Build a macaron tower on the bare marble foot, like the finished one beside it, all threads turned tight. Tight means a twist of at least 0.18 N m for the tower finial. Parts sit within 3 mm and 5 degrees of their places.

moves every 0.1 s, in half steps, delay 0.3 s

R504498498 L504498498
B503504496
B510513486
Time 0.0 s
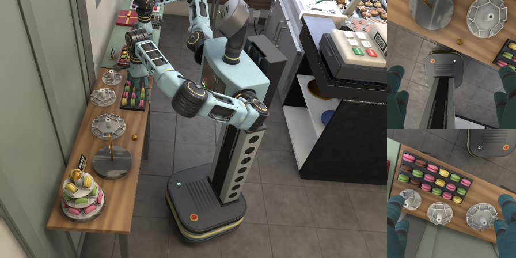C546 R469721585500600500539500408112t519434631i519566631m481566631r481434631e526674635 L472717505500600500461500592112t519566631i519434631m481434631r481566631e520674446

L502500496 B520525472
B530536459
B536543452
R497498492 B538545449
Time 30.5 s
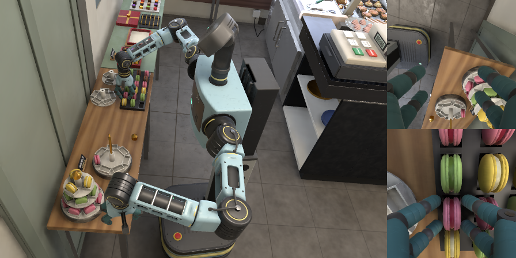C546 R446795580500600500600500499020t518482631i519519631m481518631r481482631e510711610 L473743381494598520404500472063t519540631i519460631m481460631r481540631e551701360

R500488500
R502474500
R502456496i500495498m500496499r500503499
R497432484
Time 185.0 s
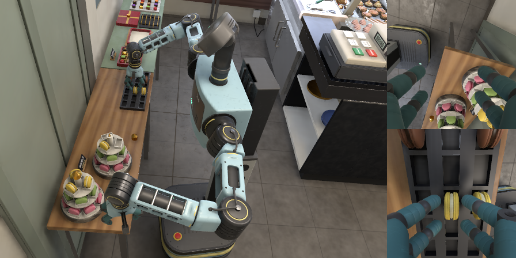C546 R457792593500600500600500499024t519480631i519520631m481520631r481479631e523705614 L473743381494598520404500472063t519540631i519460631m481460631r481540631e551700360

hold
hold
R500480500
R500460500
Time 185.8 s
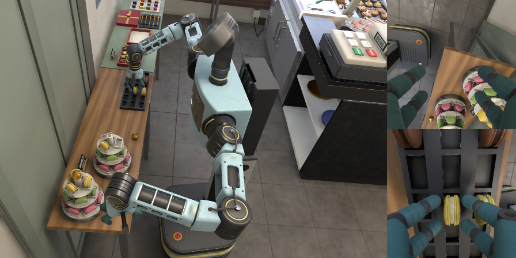C546 R457790593500600500600500498024t519480631i519520631m481520631r481479631e524705614 L473743381494598520404500472063t519540631i519460631m481460631r481540631e551700360

R493492491
R494516494
R498522498
hold
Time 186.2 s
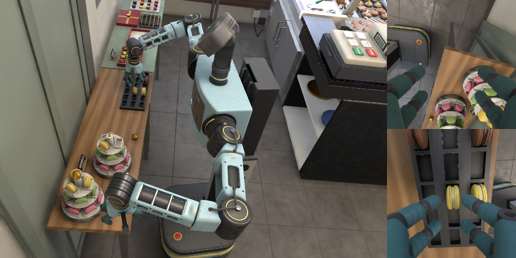C546 R456783591500600500600500494024t519480631i519520631m481520631r481479631e525705614 L473743381494598520404500472063t519540631i519460631m481460631r481540631e551700360

hold
hold
hold
R504496506500508500500
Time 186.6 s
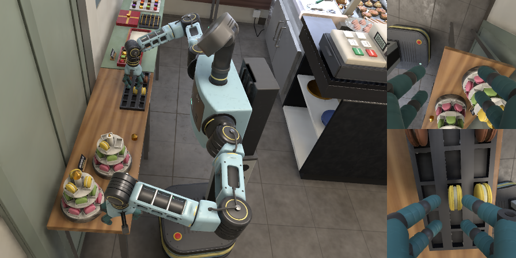C546 R455786591500600500600500494024t519480631i519520631m481520631r481479631e524705614 L473743381494598520404500472063t519540631i519460631m481460631r481540631e551700360

R505492514500516500500
R506486523500528500500
R508484527500538502500
R508482529500546502500
R508484529500548500500e520504500
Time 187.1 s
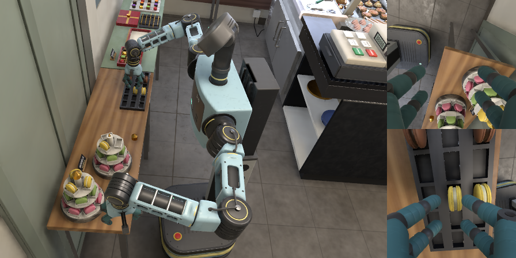C546 R455785592500600500599500489024t519480631i519520631m481520631r481479631e525705614 L473743381494598520404500472063t519540631i519460631m481460631r481540631e551700360

R506488527500542500500e516506501
R506496523500532500500
R505514514
R503526508500510500500
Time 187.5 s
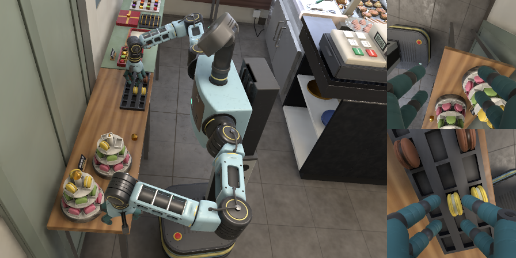C546 R456782597500600500594500465024t519480631i519520631m481520631r481479631e528705614 L473743381494598520404500472063t519540631i519460631m481460631r481540631e551700360

R504526502
hold
R502506500
hold
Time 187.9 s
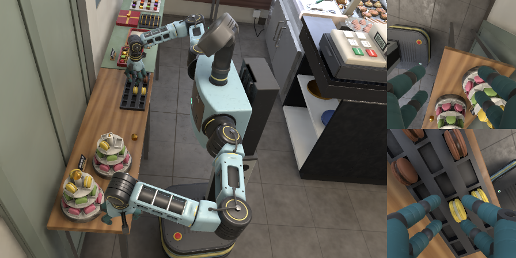C546 R457785599500600500589500454024t519480631i519520631m481520631r481479631e528705614 L473743381494598520404500472063t519540631i519460631m481460631r481540631e551701360

hold
R500492494500494500500
R499486486500486500500
R498482476500474500500
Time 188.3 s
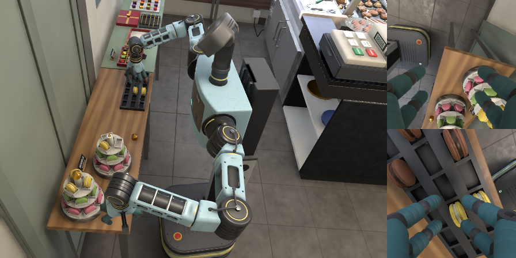C546 R457786599500600500589500454024t519480631i519520631m481520631r481479631e528705614 L473743381494598520404500472063t519540631i519460631m481460631r481540631e551701360

R498480470500464500500
R499482466500458500500
R501484464500456500500
R503490466500462500500
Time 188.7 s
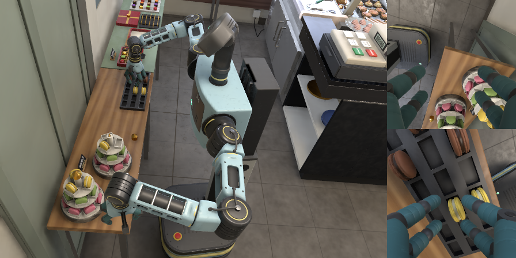C546 R456784596500600500594500465024t519480631i519520631m481520631r481479631e527705614 L473743381494598520404500472063t519540631i519460631m481460631r481540631e551701360

R502498472500472500500
R502514480498484500500
R501528490498492500500
R500526496
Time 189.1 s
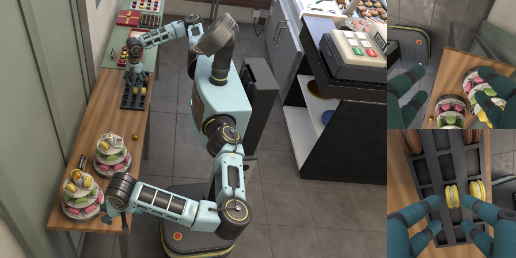C546 R456782591500600500599500486024t519480631i519520631m481520631r481479631e526705614 L473743381494598520404500472063t519540631i519460631m481460631r481540631e551701360

hold
hold
hold
hold
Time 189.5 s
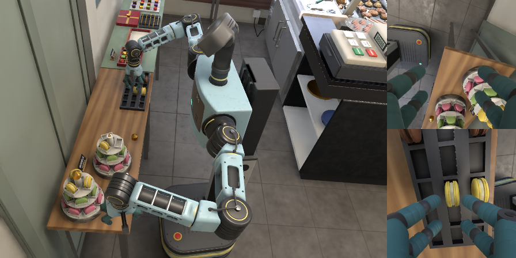C546 R456786589500600499599500489024t519480631i519520631m481520631r481479631e524705614 L473743381494598520404500472063t519540631i519460631m481460631r481540631e551701360

R505518510
R506538521502500500500
R506550521
R505546514
R504530506
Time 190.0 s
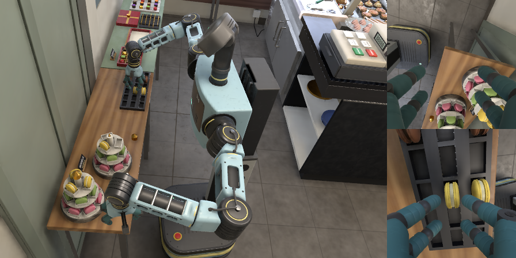C546 R457788591500600500599500489024t519480631i519520631m481520631r481479631e524705614 L473743381494598520404500472063t519540631i519460631m481460631r481540631e551701360

hold
R502504500
hold
hold
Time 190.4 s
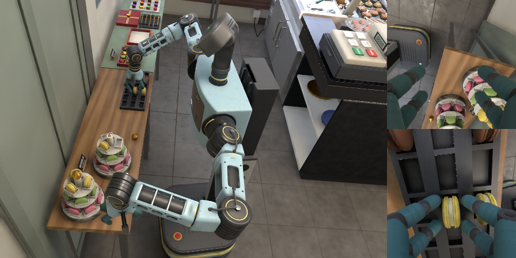C546 R457794592500600500599500489024t519480631i519520631m481520631r481479631e522705614 L473743381494598520404500472063t519540631i519460631m481460631r481540631e551701360

hold
R502498500t500506500i500495500m500494500r500506500
hold
R502496500t500506500m500494500r500506500
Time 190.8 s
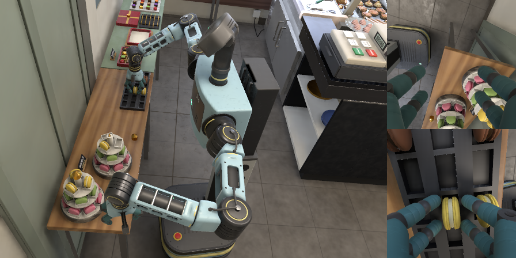C546 R457795592500600500599500489024t519480631i519520631m481520631r481479631e522705614 L473743381494598520404500472063t519540631i519460631m481460631r481540631e551701360

R502494500t500500499i500495500m500499499r500501499
R502492500t500504499i500496499m500493498r500506498
R502488500t500504498m500493497
R502474498
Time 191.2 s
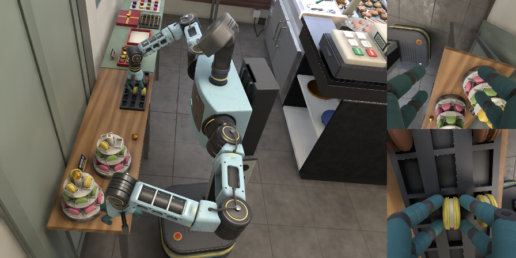C546 R457794593500600500599500489017t519483632i519517631m481517632r481483632e522705614 L473743381494598520404500472063t519540631i519460631m481460631r481540631e551701360

R500456494m500494498
R498436480500502500500
R493424455500504500500
R486418419500510498500
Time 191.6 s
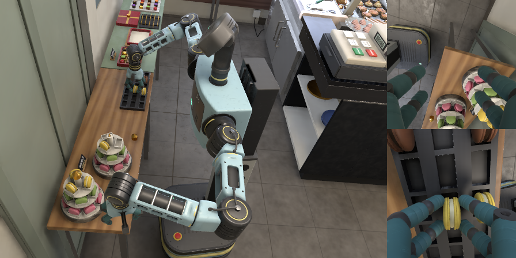C546 R457791592500600500599500489016t519484631i519517631m481517632r481483631e524705614 L473743381494598520404500472063t519540631i519460631m481460631r481540631e551701360

R479420384498520494500
R475424360497530490500
R472430345495540488500
R472434341495546488500e381488463 Le500500502
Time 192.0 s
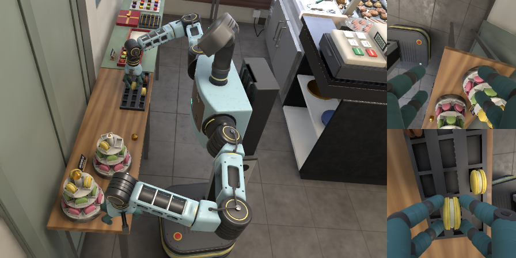C546 R455778582501600500599499484016t519484631i519517631m481517632r481483631e522704613 L473743381494598520404500472063t519540631i519460631m481460631r481540631e551701360

R474436340495548488500e378480450
R474436340493550487500e378474438
R474438340491550487500e383474429
R473440337491550487500e390476421
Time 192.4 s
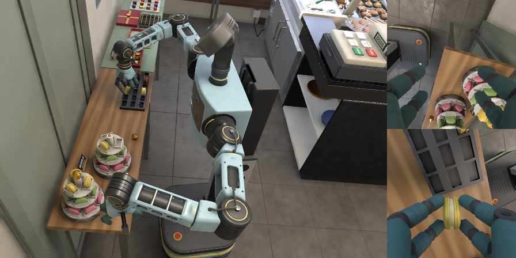C546 R450767556507600497592493462016t519484631i519517631m481517632r481483631e504703608 L473743381494598520404500472063t519540631i519460631m481460631r481540631e551701360

R473442337489550489500i500495498e398478414
R475448336489550489500e407476406
R477452334487548491500
R477460332489546491500
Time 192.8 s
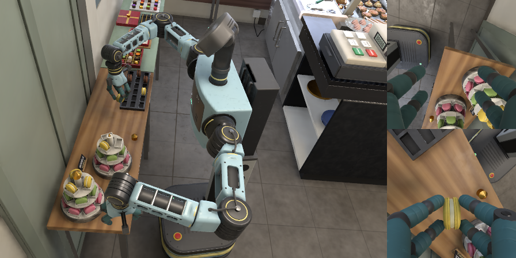C546 R446757530512599491577485439016t519484631i519516631m481517632r481483631e485699596 L473743381494598520404500472063t519540631i519460631m481460631r481540631e551701360

R479468332489542493500
R482480344490532495500
R487494363492520497500
R494512399494512500500
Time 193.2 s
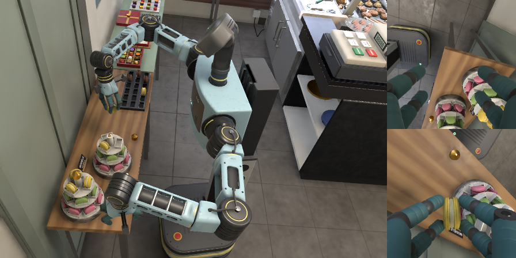C546 R442750503514597483558478422016t519484631i519516631m481517632r481483631e472696579 L473743381494598520404500472063t519540631i519460631m481460631r481540631e551701360

R499526436
R501524468
hold
hold
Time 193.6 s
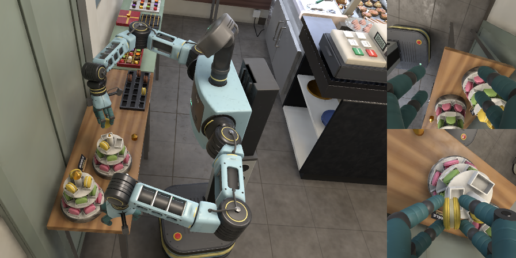C546 R440751484514597479550475417016t519484631i519516631m481517632r481483631e466696565 L473743381494598520404500472063t519540631i519460631m481460631r481540631e551701360

hold
R502500502
hold
R504506502
R506518502498504502500
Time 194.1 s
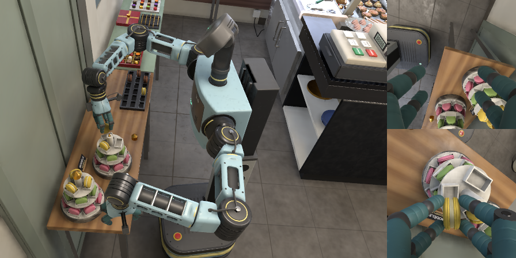C546 R440753482514597478550474417016t519484631i519516631m481517632r481483631e466697564 L473743381494598520404500472063t519540631i519460631m481460631r481540631e551701360

R510530503498506502500
R510534501
R510532499500504500500
R506524498
R504516498
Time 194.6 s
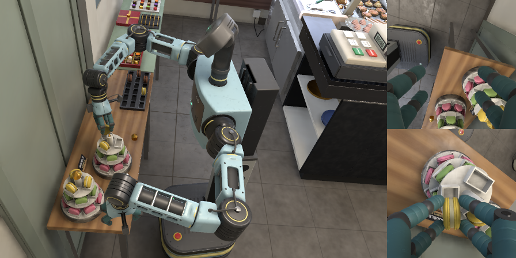C546 R441756482512597477549474417016t519484631i519516631m481517632r481483631e466699565 L473743381494598520404500472063t519540631i519460631m481460631r481540631e551701360

R502510500
hold
hold
hold
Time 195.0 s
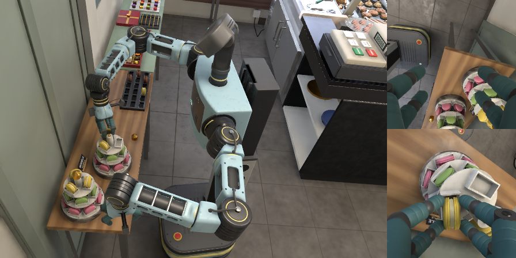C546 R442760481512597477548474416016t519484631i519516631m481517632r481484631e465700564 L473743381494598520404500472063t519540631i519460631m481460631r481540631e551701360

hold
hold
R502500504
hold
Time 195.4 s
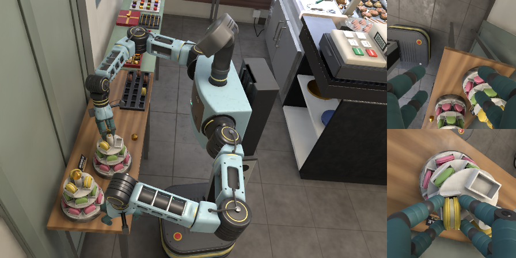C546 R442760481512597477548474416016t519484631i519516631m481517632r481484631e465700564 L473743381494598520404500472063t519540631i519460631m481460631r481540631e551701360

hold
R502498504
hold
R502498504
hold
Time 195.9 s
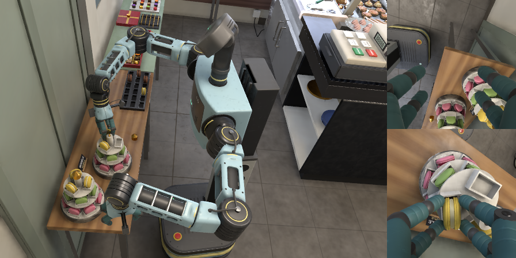C546 R442761482512597477548474416016t519484631i519516631m481517632r481484631e465700565 L473743381494598520404500472063t519540631i519460631m481460631r481540631e551701360

Rt500501500i500498499m500497499r500502499
Rt500499500i500499500m500501500r500501500
Rt500498500i500502500m500502500r500498500
Rt500497500i500503500m500503500r500497500
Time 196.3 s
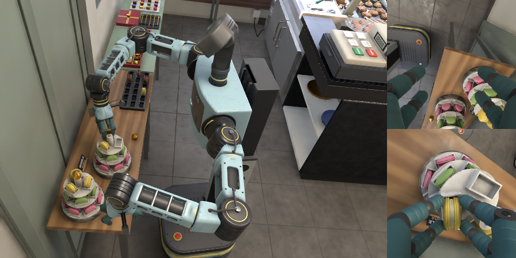C546 R442760482512597477548474416016t519484631i519517631m481517632r481484631e466700565 L473743381494598520404500472063t519540631i519460631m481460631r481540631e551701360

Ri500503500r500497500
hold
Rt500499500m500501500r500498500
Rr500499500
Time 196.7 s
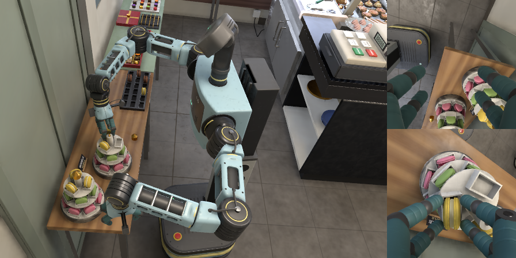C546 R442760482512597477548474416022t519481631i519519631m481520632r481481631e466700565 L473743381494598520404500472063t519540631i519460631m481460631r481540631e551701360

R502488506
R499468512t500499500m500500499
R502452530
R506444553500498500500
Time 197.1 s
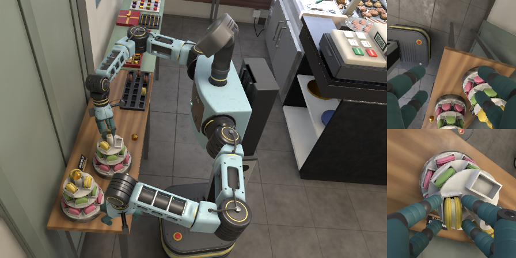C546 R442760482512597477548474416023t519480631i519520631m481521632r481480632e466700565 L473743381494598520404500472063t519540631i519460631m481460631r481540631e551701360

R517452586502492500500
R527464618504482502500
R537484645508472505500e556492603
R542502658510462505500e570500610
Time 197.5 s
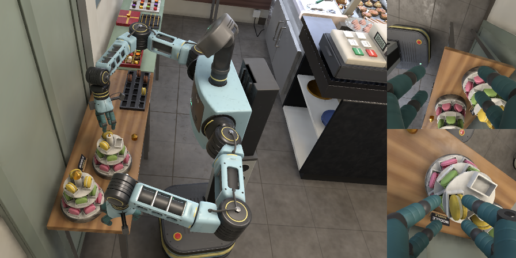C546 R442752489512597477548474416024t519480631i519520631m481521631r481480632e468697571 L473743381494598520404500472063t519540631i519460631m481460631r481540631e551701360

R543520662511454507500e576508602
R544536660511450507500e585516597
R544546660511448509500
R544554658511450509500
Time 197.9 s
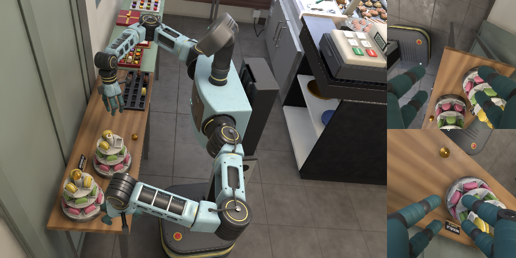C546 R448751512512598483563479426024t519480631i519520631m481521631r481480632e478697589 L473743381494598520404500472063t519540631i519460631m481460631r481540631e551701360

R542558658511450509500
R542560656509450511500
R542562656509448511500
R544562656509448513500
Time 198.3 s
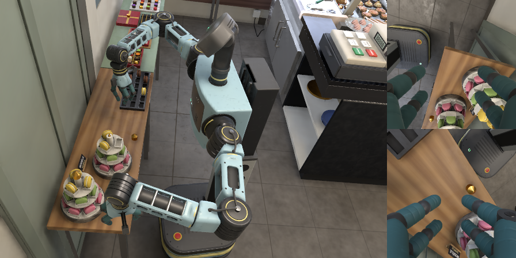C546 R454759538510599491583487445024t519480631i519520631m481521631r481480632e495701604 L473743381494598520404500472063t519540631i519460631m481460631r481540631e551701360

R544564656507450513500
R542564656507454513500
R541566648505462508500
R538564635506472506500e598504504
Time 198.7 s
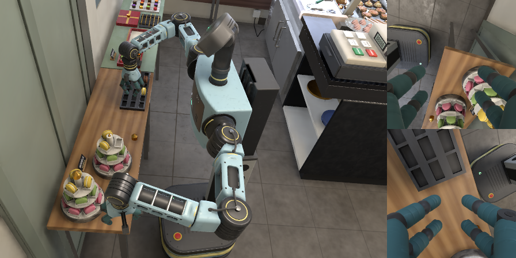C546 R460769563505600497595495470024t519480631i519520631m481521631r481480632e517705613 L473743381494598520404500472063t519540631i519460631m481460631r481540631e551701360

R532562609504482504500
R520558574
R513546543
R507530519
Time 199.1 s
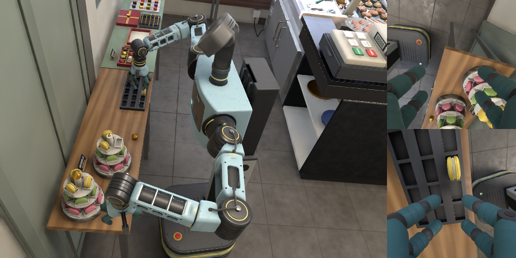C546 R466780585501600499599499487024t519480631i519520631m481521631r481480632e534705614 L473743381494598520404500472063t519540631i519460631m481460631r481540631e551701360

hold
hold
hold
hold
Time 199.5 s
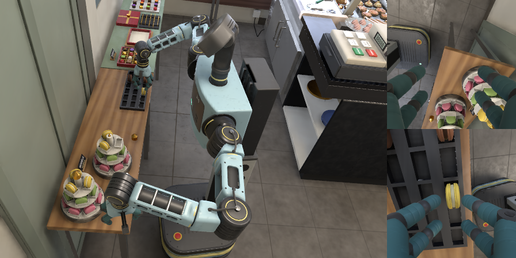C546 R467786590500600500599500489024t519480631i519520631m481521631r481480632e535705614 L473743381494598520404500472063t519540631i519460631m481460631r481540631e551701360

hold
hold
hold
R502498498
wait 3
R504520506
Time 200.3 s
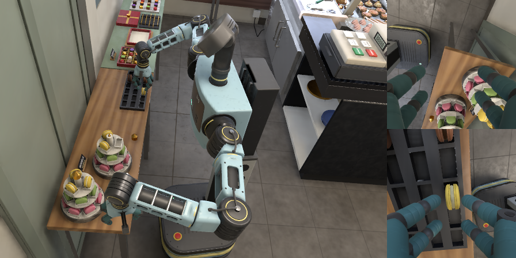C546 R467786590500600500599500489024t519480631i519520631m481521631r481480632e535705614 L473743381494598520404500472063t519540631i519460631m481460631r481540631e551701360

R505540514
R505550514
R505546510
R504530506
R504516502
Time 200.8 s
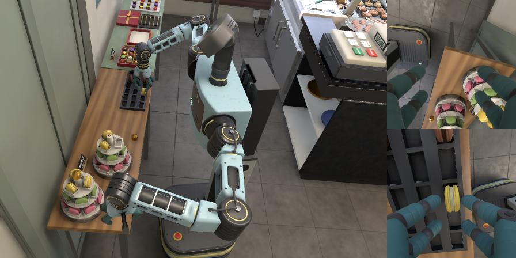C546 R468789591500600500599500489024t519480631i519520631m481521631r481480632e534705614 L473743381494598520404500472063t519540631i519460631m481460631r481540631e551701360

hold
hold
hold
Rt500505500i500495500m500496500r500506499
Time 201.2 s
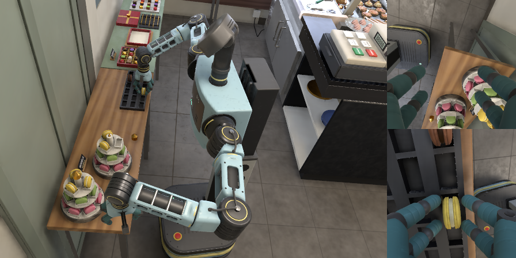C546 R468795592500600500599500489024t519480631i519520631m481521631r481480632e533705614 L473743381494598520404500472063t519540631i519460631m481460631r481540631e551701360

R500496500
Rt500505500i500495500m500496500r500506500
R502494500t500499500i500498500m500501500r500505500
R502494500t500503499i500495498m500496499r500503499
R502488500m500495498r500503498
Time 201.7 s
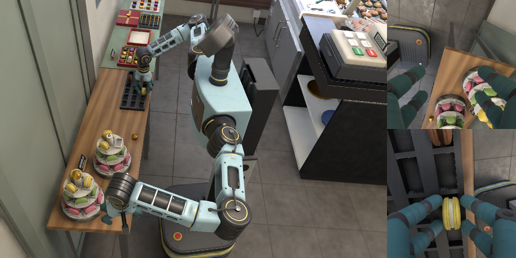C546 R468794592500600500599500489018t519483631i519517631m481518631r481483631e533705614 L473743381494598520404500472063t519540631i519460631m481460631r481540631e551701360

R502474498
R500458494i500497499
R498438478m500496499e516506497
R495424458
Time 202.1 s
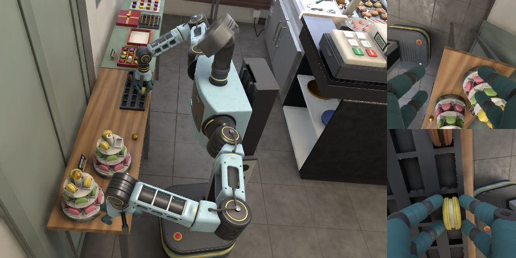C546 R468793592500600500599500489017t519483631i519516631m481518631r481484631e533705614 L473743381494598520404500472063t519540631i519460631m481460631r481540631e551701360

R490418421500498502500
R487420389502498504500
R483424362501496508500
R482428348501496510500
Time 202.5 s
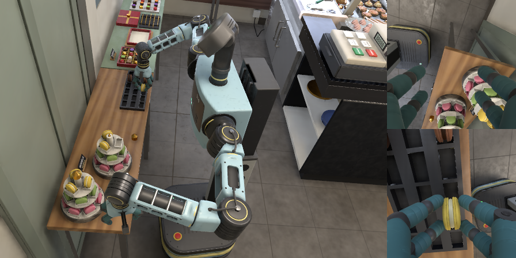C546 R467783588500600500599500489017t519483631i519516631m481518631r481484631e535705614 L473743381494598520404500472063t519540631i519460631m481460631r481540631e551701360

R484430344499496510500
R486432342499496512500
R488434341499496512500
R490436341499496512500e354476446
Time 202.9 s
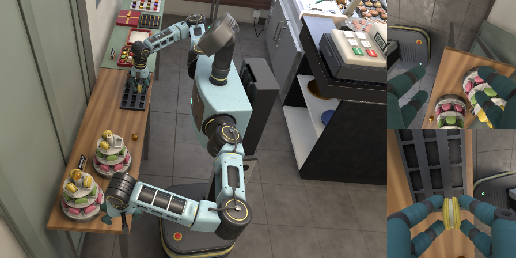C546 R464771566495600501599505491017t519483631i519516631m481518631r481484631e523705614 L473743381494598520404500472063t519540631i519460631m481460631r481540631e551701360

R493438339499494512500e347464428
R495440339499494512500
R497442337499494512500
R499446335497496514500
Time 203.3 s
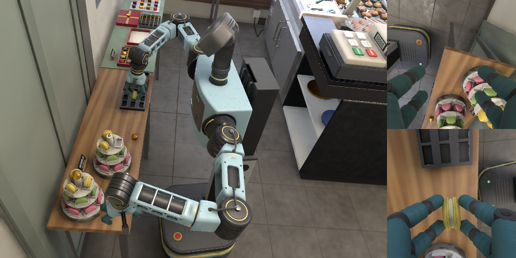C546 R462760541489599502599511493017t519483631i519516631m481518631r481484631e500701606 L473743381494598520404500472063t519540631i519460631m481460631r481540631e551700360

R499452333497496514500
R501462332497496512500
R501474330497496512500e417470329
R499488331497496510500e437476331
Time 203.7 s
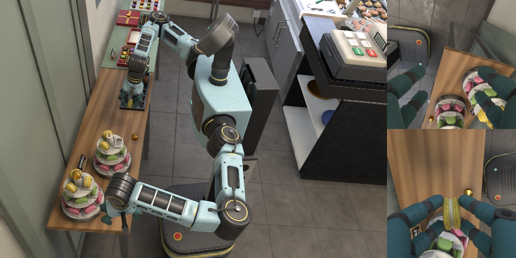C546 R460751515482598502598518496017t519483631i519516631m481518631r481484631e477694587 L473743381494598520404500472063t519540631i519460631m481460631r481540631e551701360

R498504345497496508500e458484344
R496518367e474498366
R493530407e485512407
R492536445
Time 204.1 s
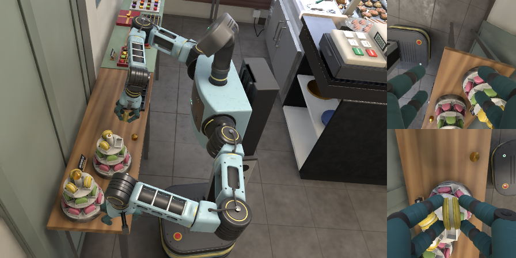C546 R460747488476597502597524498017t519483631i519516631m481518631r481484631e466690560 L473743381494598520404500472063t519540631i519460631m481460631r481540631e551701360

R492530475
hold
hold
hold
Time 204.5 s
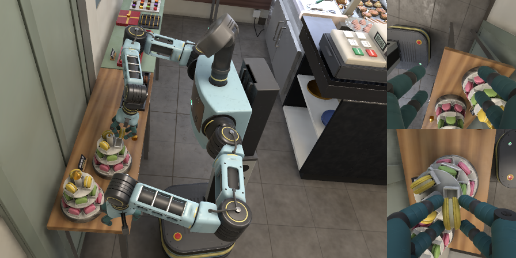C546 R459752473475597501597525499017t519483631i519516631m481518631r481484631e464692548 L473743381494598520404500472063t519540631i519460631m481460631r481540631e551701360

hold
hold
hold
hold
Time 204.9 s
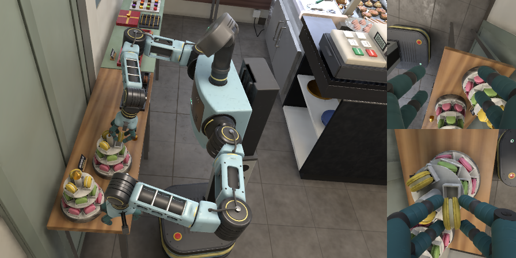C546 R458753472474597501597526499017t519483631i519516631m481518631r481484631e464692547 L473743381494598520404500472063t519540631i519460631m481460631r481540631e551701360

R502498504
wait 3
R498512506
R495524508
R491534507
R492534505
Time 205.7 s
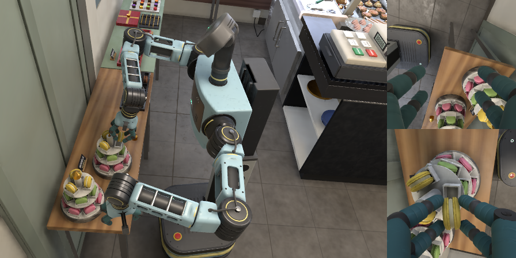C546 R458753472474597500597526499017t519483631i519516631m481518631r481484631e464692548 L473743381494598520404500472063t519540631i519460631m481460631r481540631e551701360

R494528504500500502500
R496520502
R500510502
hold
